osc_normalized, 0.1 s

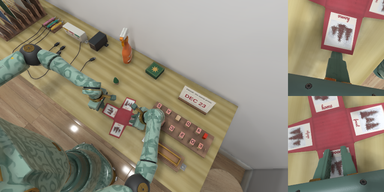R 501 -155 893, -20 54 -81, 94 35 0, 20. L 436 14 930, -1 0 -100, -93 -35 1, 0. Base. Camera 337 -372 1734, 34 28 -90, 66 -75 1

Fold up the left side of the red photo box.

[0.000, 0.000, 0.000, 0.000, 0.000, 0.000, 0.64, 0.001, -0.005, 0.016, 0.000, 0.000, 0.000, 1.00, 0.000, 0.000, 0.000]
